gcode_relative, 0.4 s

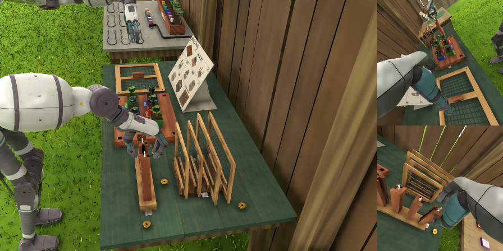R 619 -554 248, 0 1 -100, 100 -1 0, 48, tips 21 24 153, 34 92 154, 9 93 154. L 641 455 275, 0 0 -100, -17 99 0, 119, tips 22 14 152, 30 -130 154, 6 -130 154. Base. Camera 569 -1377 939, 18 79 -58, 98 -20 3

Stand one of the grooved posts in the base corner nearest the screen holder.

T1 G91 G1 X0.4 Y-0.1 Z-27.1 A0.0 B0.0 C0.0 S47.9
